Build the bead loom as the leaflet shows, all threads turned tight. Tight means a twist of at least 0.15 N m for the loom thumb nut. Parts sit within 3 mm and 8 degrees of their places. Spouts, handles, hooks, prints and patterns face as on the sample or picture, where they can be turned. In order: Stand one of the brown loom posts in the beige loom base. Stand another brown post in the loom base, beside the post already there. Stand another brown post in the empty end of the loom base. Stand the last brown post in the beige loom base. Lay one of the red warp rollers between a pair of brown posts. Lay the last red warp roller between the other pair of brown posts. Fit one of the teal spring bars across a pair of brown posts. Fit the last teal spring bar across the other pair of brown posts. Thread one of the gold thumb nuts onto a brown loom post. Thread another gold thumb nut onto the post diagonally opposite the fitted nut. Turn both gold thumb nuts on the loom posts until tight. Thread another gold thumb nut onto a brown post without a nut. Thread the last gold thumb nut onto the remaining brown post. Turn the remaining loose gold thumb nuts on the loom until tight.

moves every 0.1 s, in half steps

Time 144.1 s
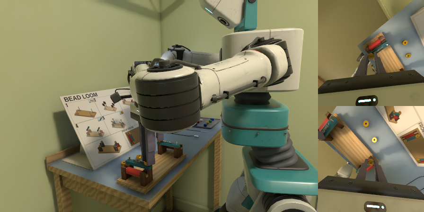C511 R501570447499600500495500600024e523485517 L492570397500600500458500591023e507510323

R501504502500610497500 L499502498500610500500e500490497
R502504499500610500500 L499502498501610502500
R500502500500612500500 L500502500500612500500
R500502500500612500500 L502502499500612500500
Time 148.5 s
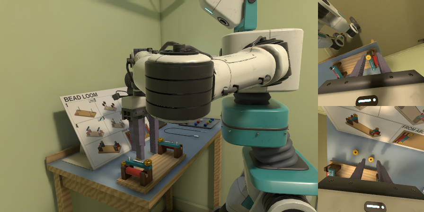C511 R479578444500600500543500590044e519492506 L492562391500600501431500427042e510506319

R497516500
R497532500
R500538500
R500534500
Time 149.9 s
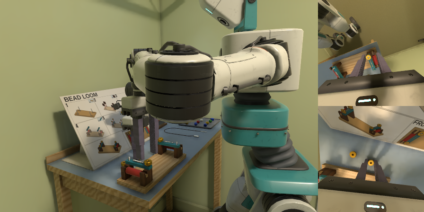C511 R479587444500600500543500590024e518498504 L492562391500600501431500427042e510506319

hold
hold
R500488500500496500500
R503468500500488500500
R509444498500472500500
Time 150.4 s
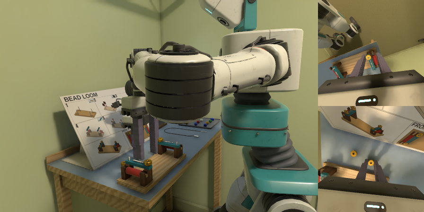C511 R479584444500600500540500592024e518496505 L492562391500600501431500427042e510506319

R513426497499454498500
R519422498499434498500
R525430496500418500500
R527448496500410500500
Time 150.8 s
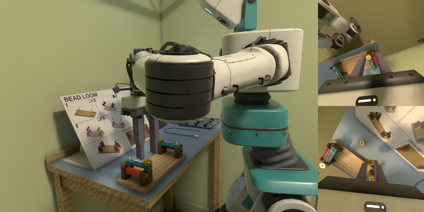C511 R483568443500600500493500600024e520488508 L492562391500600501431500427042e510506319

R526466494502408499500
R527484496502406499500
R526494494500406500500e502494506
R526500497499406498500
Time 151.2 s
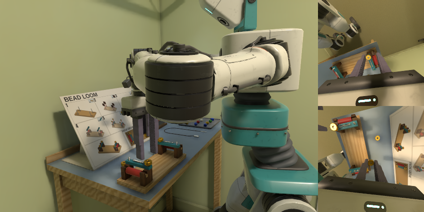C511 R489563442500600500430500571024e521486510 L492562391500600501431500427042e510506319

R526500497499406498500
R527500496500406500500
R526500494500406500500
R526500494502406499500
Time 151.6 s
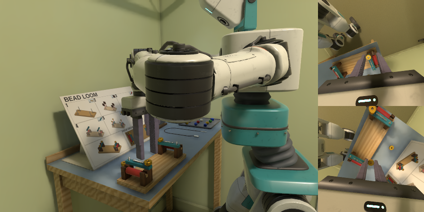C511 R495563441500600500400500508024e521488512 L492562391500600501431500427042e510506319

R527500496502406499500
R527500496500406500500
R527500496499408498500
R526500494499408498500
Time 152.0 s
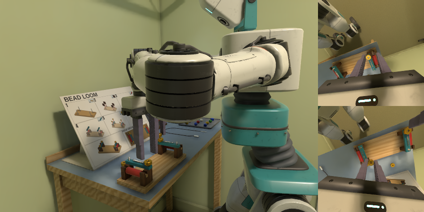C511 R501563440500600500419500441024e521489512 L492562391500600501431500427042e510506319

R526500494500406500500
R526500494500406500500
R527500496500406500500
R527500496500406500500e500500500
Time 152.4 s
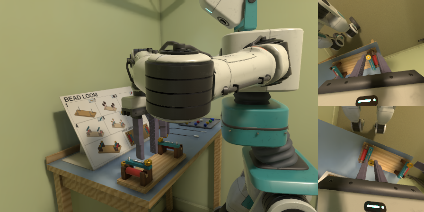C511 R507563439500600500477500403024e521491513 L492562391500600501431500427042e510506319

R526500497500406500500e499500496
R526500494502406499500e499500498
R526500494502406499500
R525502496500410500500
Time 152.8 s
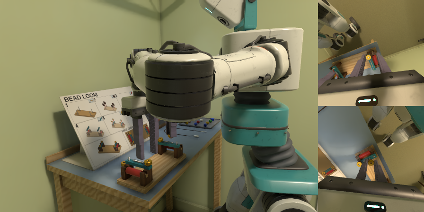C511 R512563438500600500538500408024e520491512 L492562391500600501431500427042e510505319

R523504497500420500500
R519506498500436500500
R513508497500456500500
R506508498499474498500
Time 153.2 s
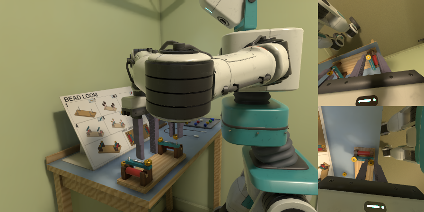C511 R517565437500600500583500444024e520493512 L492562391500600501431500427042e510505319

R503506500
R500504500500498500500
hold
R500500500
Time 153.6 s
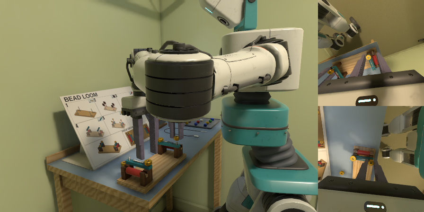C511 R517566437500600500585500448024e520493512 L492562391500600501431500427042e510505319

hold
hold
R501504502
R503508503
R501508502
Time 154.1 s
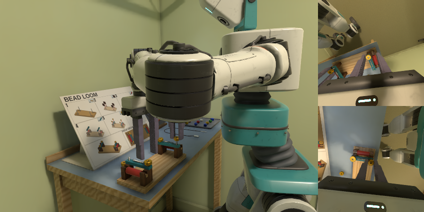C511 R517566437500600500585500448024e520494512 L492562391500600501431500427042e510505319

R500506500
R500506500
R500508500
hold
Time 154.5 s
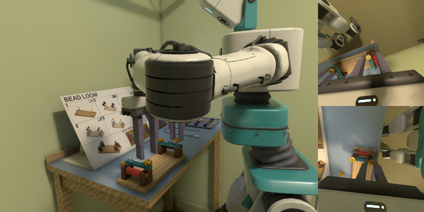C511 R517568437500600500585500448024e520495512 L492562391500600501431500427042e510505319

hold
hold
L488502517500478500500
L475504539500454500500
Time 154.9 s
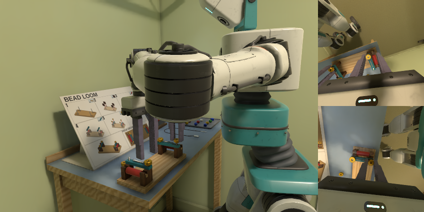C511 R517568437500600500585500448024e520495512 L492562392500600501433500426042e509506320

L461506557499434498500
L453508566500420500500
L451508573500412500500e453504572
L449510577500410500500
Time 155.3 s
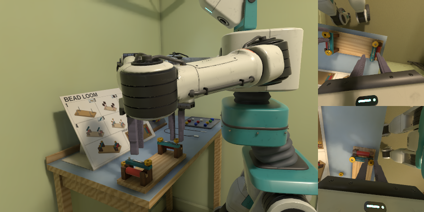C511 R517568437500600500585500448024e520495512 L482564407501600500488500401042e498508334

L449514577501410502500
L451522573501412502500
L454534568501420502500
L459544561501428502500
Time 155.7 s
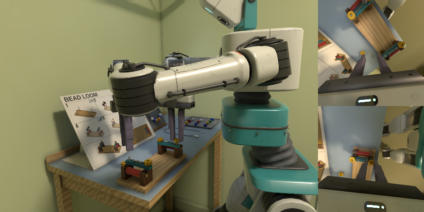C511 R517568437500600500585500448024e520495512 L471569423501600500550499414042e491511351

L468548546501442502500
L476544534501458502500e495516532
L487528518501478502500
L495510507
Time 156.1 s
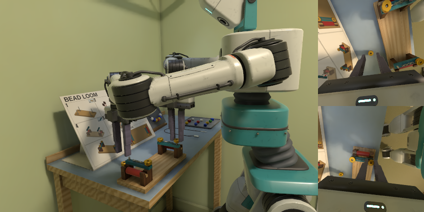C511 R517568437500600500585500448024e520495512 L466577430501600500575499434042e490514360

hold
L500500497501500502500
hold
L500500500
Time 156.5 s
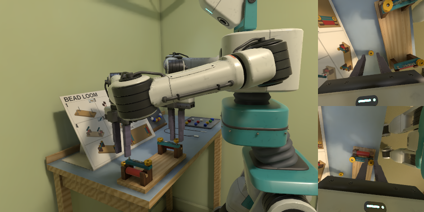C511 R517568437500600500585500448024e520495512 L466577430500600501576500435042e490515359

L501502502
L501516502
L501530502
L502536499
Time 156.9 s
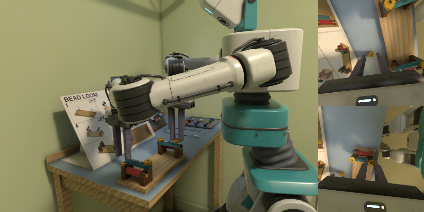C511 R517568437500600500585500448024e520495512 L466581431500600501576500435042e491516359

L502534499
L500526500498500501500
L500518500
L500508500
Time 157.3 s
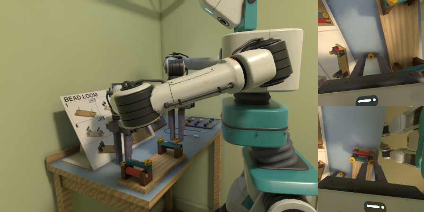C511 R517568437500600500585500448024e520495512 L467587431500600500576500435042e491519360

L500502500
hold
hold
L500500500500500500460
L500500500500500500460
L500500500500500500460
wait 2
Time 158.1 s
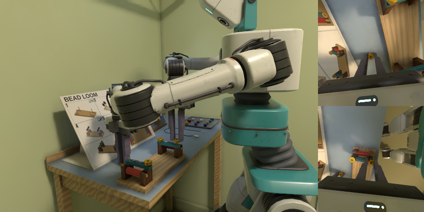C511 R517568437500600500585500448024e520495512 L466587431500600500576500435023e491519360

L500500500500500500476
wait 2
L502488499500498500500
L502466493500496500500
L506442485500492500500
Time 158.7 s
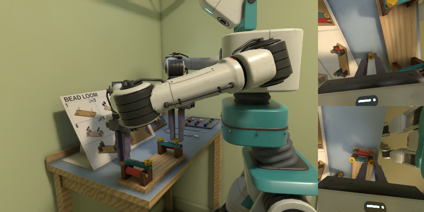C511 R517568437500600500585500448024e520495512 L467584430500600500577500436023e491518359

L511426473500486500500
L517424458500480500500e503462459
L525430441500472497500
L529448431500466497500
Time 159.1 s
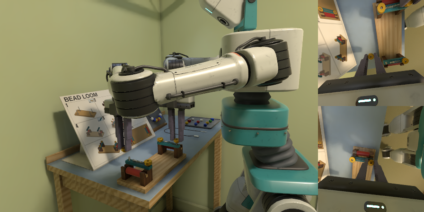C511 R517568437500600500585500448024e520495512 L470568421499600500585501448023e492511349

L529472428499464498500
L527492437499470498500
L519504454499478498500
L510508471499486498500
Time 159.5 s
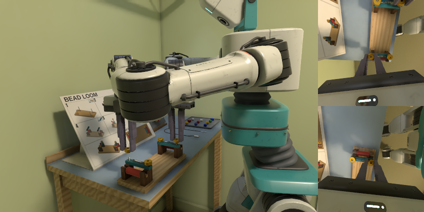C511 R517568437500600500585500448024e520495512 L476565408500600500595500469023e497510337

L504506489
hold
hold
hold
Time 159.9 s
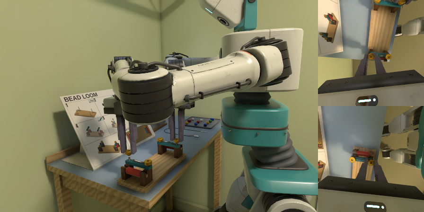C511 R517568437500600500585500448024e520495512 L476565406500600500596500471023e498510335

L500504500
L500508500
L500508500
L500508500
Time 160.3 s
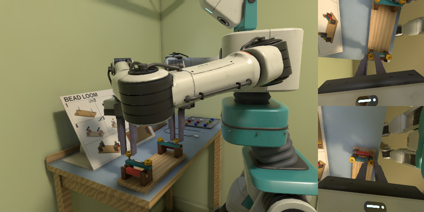C511 R517568437500600500585500448024e520495512 L476567406500600500596500471023e498511335

L500508500
L500506500
L501504502
hold
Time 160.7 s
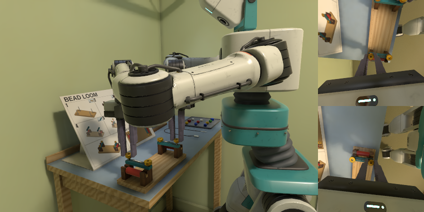C511 R517568437500600500585500448024e520495512 L476568406500600500596500471023e498512335

hold
L500500500
hold
R501502502 L500502500
R501506502500508500500 L500506500500506500500
R501506502500546500500 L500506500500544500500
R500504500500588500500 L500504500498588501500
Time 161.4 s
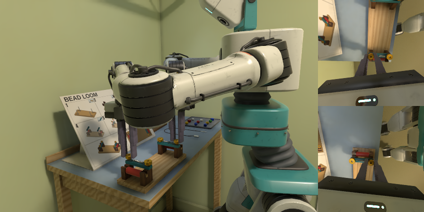C511 R517569437500600500582500442024e520495513 L476569406500600500594500465023e498512335

R500502500502606499500 L499502498498608501500e499490498
R498502501502610499500 L500502500500610500500
R500502503500612500500 L500502500499610498500
R500502503500612500500e501490502 L500502500499610498500
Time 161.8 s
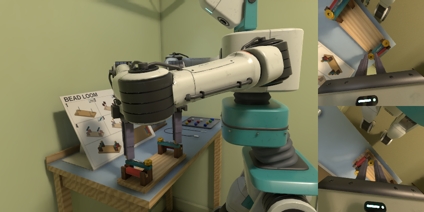C511 R517569437500600500506500400024e520495512 L476569406500600500531500405023e498510335

R500502503500610500500 L500502500500610500500
R498502504500610500500 L499502498500610500500
R498502504502610499500 L499502498499610498500e498492501
R499502506502612499500 L499502498497610500500
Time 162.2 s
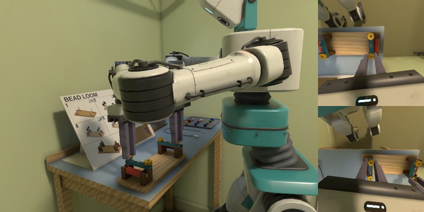C511 R517569437500600499430500428024e520494512 L476569406500600500451500413023e498509335

R499502506503612500500 L499502498498612501500
R499502506503610500500 L499502498500612500500
R502502506503610500500 L499502498500610500500
R502502506502612499500 L499502498498610501500e498492501
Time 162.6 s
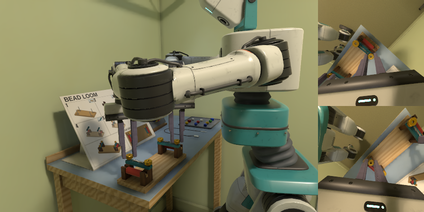C511 R517569437500600499400500504024e520493512 L476569406500600500402500478023e498509335

R502502506502610499500 L499502498498610501500
R502502506502610499500 L499502498498610501500
R502502506502610499500 L499502498500610500500
R504502505502610499500 L499502498500612500500
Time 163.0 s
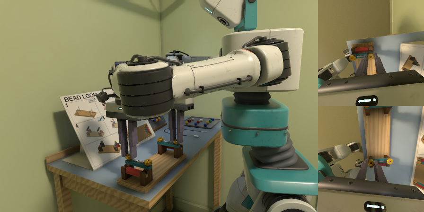C511 R517569437499600499436500576024e520492512 L476569406500600500418500557023e498508335

R504502505503612497500 L499502498498610501500e498490501
R504502505500612497500 L499502498498610501500
R504502505500610497500 L499502498500610500500
R505502503502610499500e500490497 L499502498500610500500
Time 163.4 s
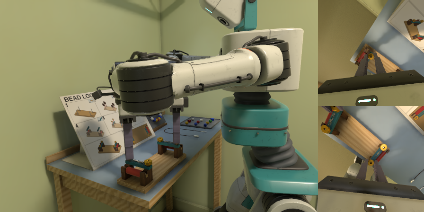C511 R517569437500600499514501599024e520492512 L476569406500600500487500599023e498507335

R505502503502610499500 L499502498498612501500
R504502502502610499500 L499502498498612501500
R504502502500610497500 L499502498500610500500e500494500
R504502502500602497500 L500502500500602500500
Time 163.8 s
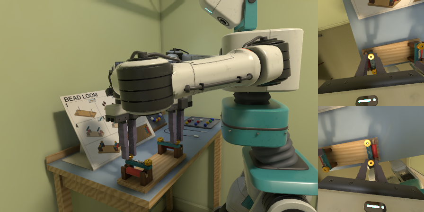C511 R517569437499600500576500565024e520490512 L476569406500600500557500582023e498506334

R504502502502564499500 L500502500498564501500
R503502500502524499500
L500502500500504500500
hold
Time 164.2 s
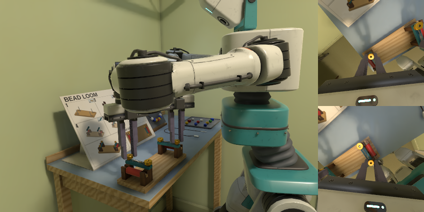C511 R517569437500600500595500530024e520489511 L476569406500600500584500554023e498506334

hold
R503502500500498500510 L500502500500498500510
hold
hold
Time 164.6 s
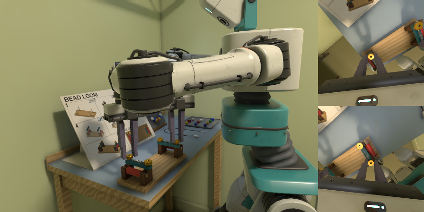C511 R517569437500600500595500530024e520489511 L476570406500600500584500554033e498506334

hold
hold
L500500500
R500500500499492498500 L500500500500492500500
R500500500499454498500 L500500500500456500500
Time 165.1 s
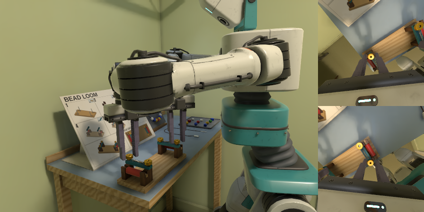C511 R517570438500600500594500533034e521490512 L476570406500600500583500556033e498506334

R500500500500414500500 L500500500500414500500
R500500500500394500500 L500500500500396500500e500502500
R500500500500390500500 L500500500500392500500
R498500501500390500500 L500500500500392500500
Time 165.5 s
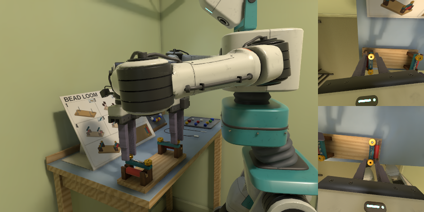C511 R517570438500600500549500587034e520491512 L476570406500600500526500597033e498507334

R500500500500392500500 L500500500500392500500e500500500
R500500500500392500500 L500500500500392500500
R500500500500390500500 L500500500500392500500
R500500500500390500500 L500502500500392500500
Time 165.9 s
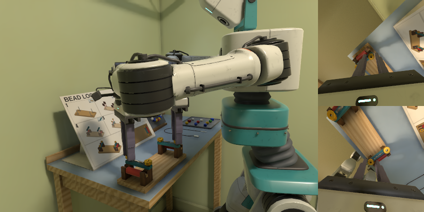C511 R517570438500600501469500595034e520492512 L476570406500600500447500585033e498507334

R500500500500390500500 L500500500500390500500
R500500500499390498500 L500500500500390500500e498498504
R499500498499390498500 L500500500500392500500
R500500500500392500500e500496500 L500500500500392500500
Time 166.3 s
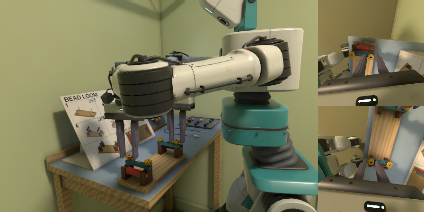C511 R517570438501600500409500541034e520494512 L476570406500600500402500519033e498508335

R500500500500392500500 L500500500500392500500
R500500500500390500500 L500500500500392500500
R500500500500390500500 L500500500500392500500
R500500500499390498500 L500500500500392500500e498500504
